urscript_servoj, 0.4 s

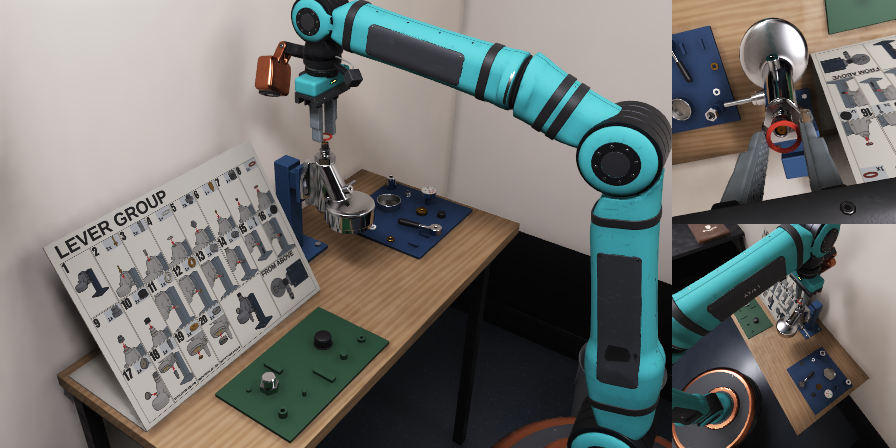R joints -26 5 77 0 98 5, 635 278 325, 0 0 -100, -36 93 0, 30. Base. Camera -399 919 906, 70 -45 -55, -55 -84 -1
servoj([-0.4538, 0.0903, 1.3358, -0.0043, 1.7141, 0.0862])
rq_move(187)
set_base([0.000, 0.000, 0.0000])

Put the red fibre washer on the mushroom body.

servoj([-0.4485, 0.0813, 1.3997, 0.0009, 1.6593, 0.0903])
rq_move(255)
set_base([0.000, 0.000, -0.0003])
